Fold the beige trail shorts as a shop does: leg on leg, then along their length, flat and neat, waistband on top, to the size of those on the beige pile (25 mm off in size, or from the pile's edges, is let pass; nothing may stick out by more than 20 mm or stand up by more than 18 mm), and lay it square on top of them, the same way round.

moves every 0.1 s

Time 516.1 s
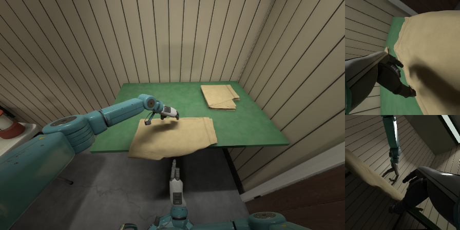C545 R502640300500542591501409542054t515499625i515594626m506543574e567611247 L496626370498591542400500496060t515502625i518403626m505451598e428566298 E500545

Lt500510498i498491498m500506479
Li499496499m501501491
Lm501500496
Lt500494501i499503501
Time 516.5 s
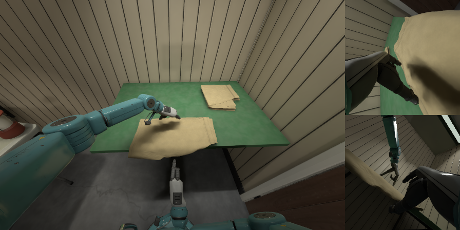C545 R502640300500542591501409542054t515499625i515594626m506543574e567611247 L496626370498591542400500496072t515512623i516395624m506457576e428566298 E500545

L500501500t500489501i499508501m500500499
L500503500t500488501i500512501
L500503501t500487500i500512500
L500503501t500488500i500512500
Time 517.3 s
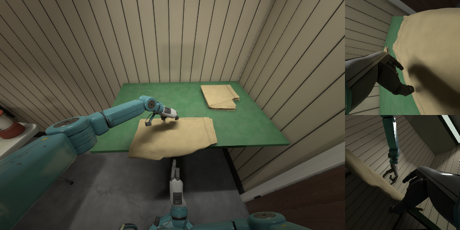C545 R502640300500542591501409542054t515499625i515594626m506543574e567611247 L496628371498591542400500496036t515488624i515418625m506457574e429567298 E500545

L500504500t500497500i500504500m500499500
L500504501t500493499i500509499m500500499
L500503501t499500500i499500500m500500501
L500503500t500501500i500499500
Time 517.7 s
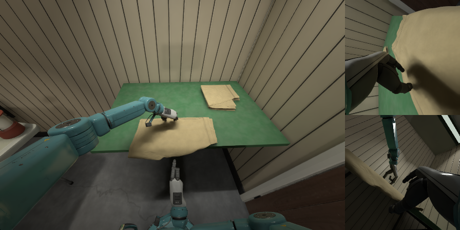C545 R502640300500542591501409542054t515499625i515594626m506543574e567611247 L496630371498591542400500496024t516481624i515427625m506456573e430568298 E500545

L500504500
L500504500
L500504500
L500504500
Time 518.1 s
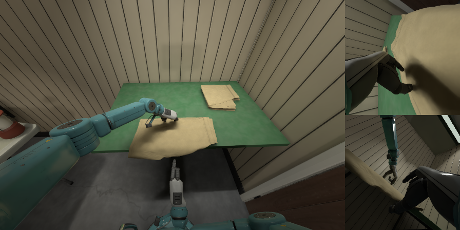C545 R502640300500542591501409542054t515499625i515594626m506543574e567611247 L496631371498591542400500496030t515484624i515422625m506456574e431569297 E500545

L500504500
L500504500
L500504500
L500504500
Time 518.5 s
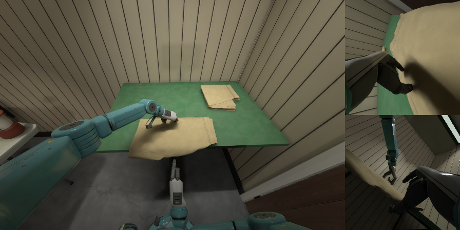C545 R502640300500542591501409542054t515499625i515594626m506543574e567611247 L496633371498591542400500496030t515484624i515422625m506456574e431570297 E500545

hold
hold
hold
L500501500
L500502500
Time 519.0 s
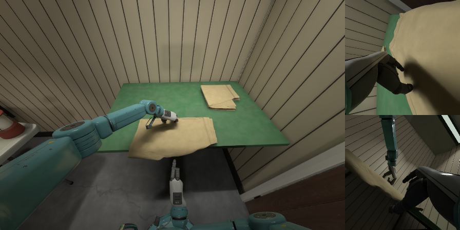C545 R502640300500542591501409542054t515499625i515594626m506543574e567611247 L496634371498591542400500496030t515484624i515422625m506456574e432570297 E500545

L500503500
L500503500
L500503500
L500504500
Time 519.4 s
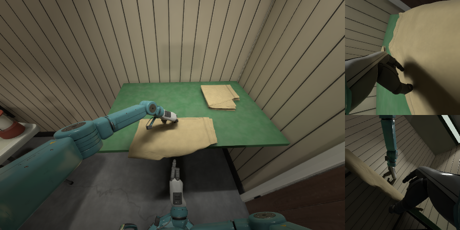C545 R502640300500542591501409542054t515499625i515594626m506543574e567611247 L496635371498591542400500496030t515484624i515422625m506456574e432571297 E500545

Li500499500
hold
L499503500t500495500i500504500
hold
L499504499
Lt500496500i500504500
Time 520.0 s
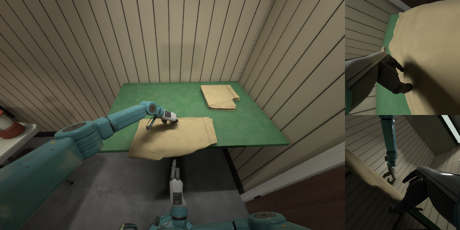C545 R502640300500542591501409542054t515499625i515594625m506543574e567611247 L496635371499591542400500496027t514482624i515424625m506456574e433571297 E500545

Lt501496500i500504500
Lt501496500
L499504500t501495500i500505500
Li501505500
Lt501495500i501505500
Lt501495500i501506500
Lt501495500
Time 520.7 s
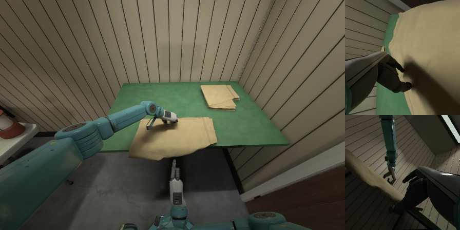C545 R502640300500542591501409542054t515499625i515594626m506543574e567611247 L496635371499591542400500496022t514478625i515426626m506457574e433571297 E500545

Lt501495500
Lt501495500i500507500
Lt501494500
L498503500t501494500i500508500
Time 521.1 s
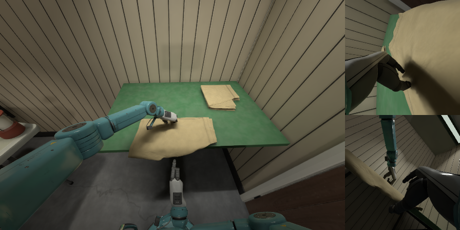C545 R502640300500542591501409542054t515499625i515594626m506543574e567611247 L496635371499591542400501496017t514475625i514430626m506457574e433571297 E500545

L498504500t501493499i501509499
Lt501493499i501510499
Li501505499
Lt501495500
Lt501495500
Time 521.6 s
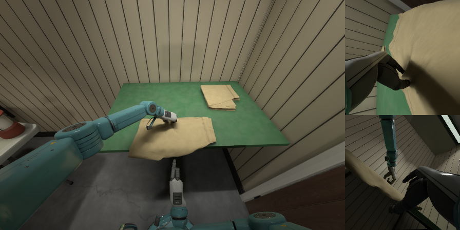C545 R502640300500542591501409542054t515499625i515594626m506543574e567611247 L496635371499591542400501496011t514470625i515433626m506456574e433571297 E500545

Lt501494500
Lt501493499
L499504499t501492498i501508498
Lt503480493i503521493m500500497
Lt505470487i506531487
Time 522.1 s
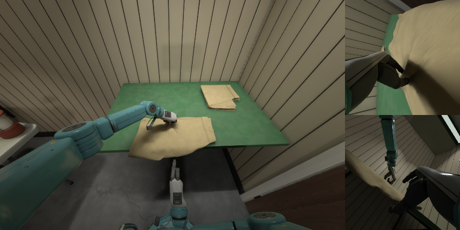C545 R502640300500542591501409542054t515499625i515594626m506543574e567611247 L496635371499591542400500496000t514462623i516440624m506456573e433571297 E500545

Lt505470486i506531486m500500497
L499503500t504475488i505526488m500500497
Lm500500497
L499504500t504475488m500500497
L498504500500501501500t504474488i505527487m500500497
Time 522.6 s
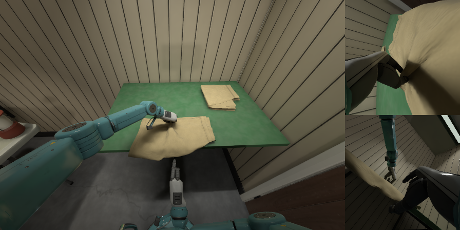C545 R502640300500542591501409542054t515499625i515594626m506543574e567611247 L496635371499591542400500496000t515460623i516442624m506456569e433571297 E500545

Lm500500497
Lm500500497
Lt504473487m500500497
Li505528486m500500497
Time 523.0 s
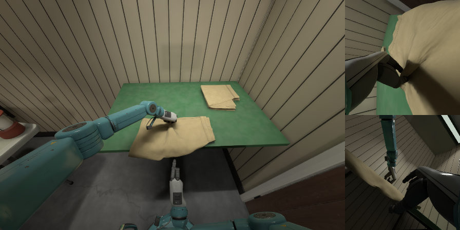C545 R502640300500542591501409542054t515499625i515594626m506543574e567611247 L496635371499590543400500497000t515460623i516442624m506456565e433571297 E500545

hold
L500499500500500500500m500499498
L499498500
L498497500
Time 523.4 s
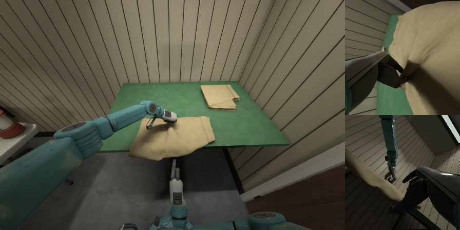C545 R502640300500542591501409542054t515499625i515594625m506543574e567611247 L496634371499590543400500497000t515460623i516442624m506455563e432571297 E500545

L499496499
L500496500
L500497502
L500498503
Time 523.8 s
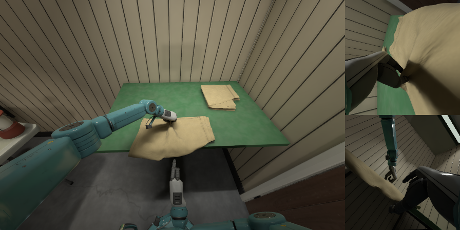C545 R502640300500542591501409542054t515499625i515594626m506543574e567611247 L496633371499590543400500497000t515460623i516442624m506455563e431570297 E500545

L500499504
L500499505
L500499507
L500499506
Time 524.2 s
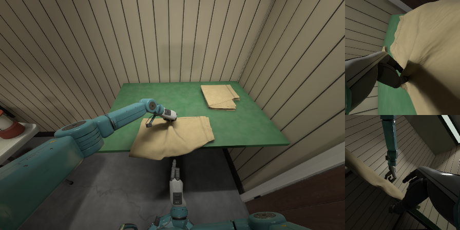C545 R502640300500542591501409542054t515499625i515594626m506543574e567611247 L496632373499591543400500497000t515460623i516442624m506455563e434570297 E500545

L500500503
hold
hold
hold
L500500497
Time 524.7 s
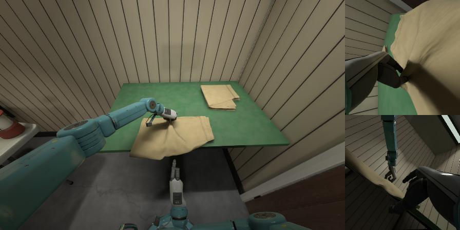C545 R502640300500542591501409542054t515499625i515594626m506543574e567611247 L496632373499590543400500497000t515460623i516442624m506455563e435570298 E500545

L500500495
L500501494
L500500493499500500500
L500500493
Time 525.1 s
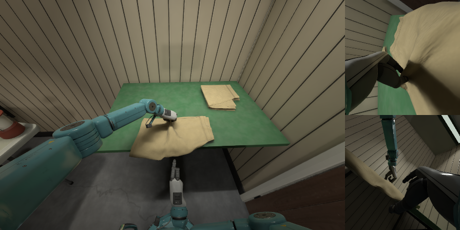C545 R502640300500542591501409542054t515499625i515594626m506543574e567611247 L496632371499591542400500497000t515460623i516442624m506455563e432570297 E500545

L500500493
L500501493
L500500493
L501500493
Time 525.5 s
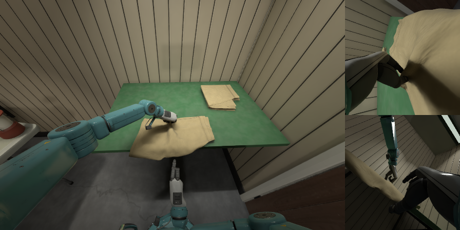C545 R502640300500542591501409542054t515499625i515594626m506543574e567611247 L496632368499591542400500497000t515460623i516442624m506455563e429570297 E500545

L500500493
L500500494
L500500494
hold
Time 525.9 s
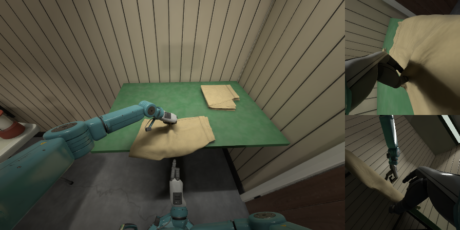C545 R502640300500542591501409542054t515499625i515594626m506543574e567611247 L496632366499591542400500497000t515460623i516442624m506455563e426570296 E500545

L500501498
hold
hold
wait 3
Rt500499500i501502500m500500504
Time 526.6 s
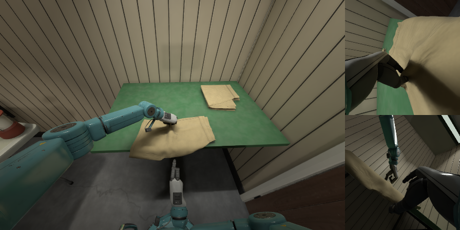C545 R502640300500542591501409542054t515499625i515594626m506543574e567611247 L496632365499591542400500497000t515460623i516442624m506455563e426570296 E500545

Rt500495500i503506500m499503521
Rt500491499i505509499m498524542
Rt500490499i505509499m498555546
Rm499554531
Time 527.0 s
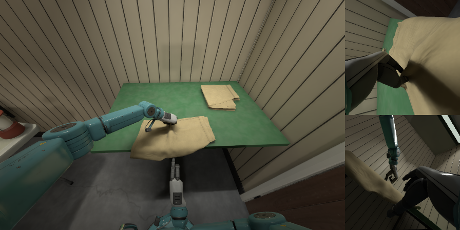C545 R502640300500542591501409542086t515489623i520604625m504576622e567611247 L496632365499591542400500497000t515460623i516442624m506455563e426570296 E500545

Rm500540510
Rm500520500
Rm500509499
hold
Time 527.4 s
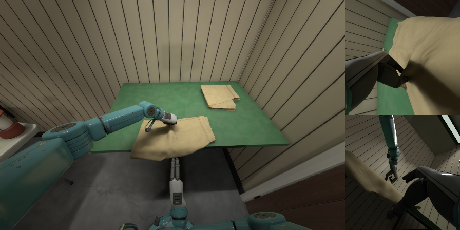C545 R502640300500542591501409542096t515488623i521605624m504606625e567611247 L496632365499591542400500497000t515460623i516442624m506455563e426570296 E500545

hold
Re499498506
Re498497512
Rt500506502i500498501m500498500e497496514 L500500500
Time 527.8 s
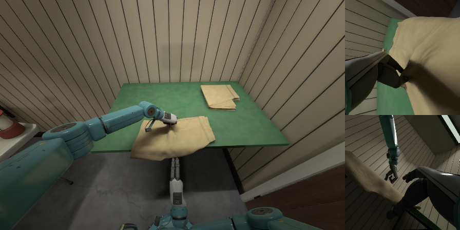C545 R502640300500542591501409542096t515488623i521605624m504606625e567611249 L496632365499591542400500497000t515460623i516442624m506455563e426570296 E500545

R499501501503499500500t500509501i500493501m500492500
R498503503506498500500i500489501m500488500
R497504504508497500500t500505500i500489500m500488500
R498503505508497500500t500504500i500496500m500495500
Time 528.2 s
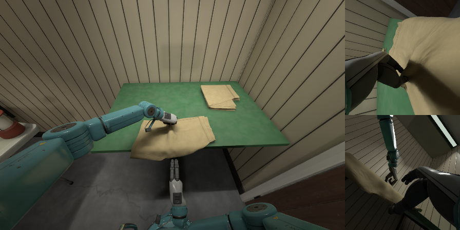C545 R501641301497533594499406533081t515497624i521593625m504594625e564610252 L496632365499591542400500497000t515460623i516442624m506455563e426570296 E500545

R498503505507497501500t500501500i500501500m500499500
R498503505506498501500t500508501i500497501m500498500
R499503505506498500500t500502500i500498500m500498500
R499502505506498500500t500505500
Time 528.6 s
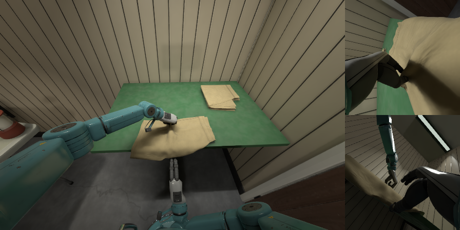C545 R500642303493524597499403524075t515502625i521592626m504592625e561610252 L496632365499591542400500497000t515460623i516442624m506455563e426570296 E500545

R499502505505498501500t500498499i500502499
R499502505505498501500t500502500i500499500m500499500
R499501505505498500500t500499500i500499500m499500500
R499501505505499500500i500499500m500501500
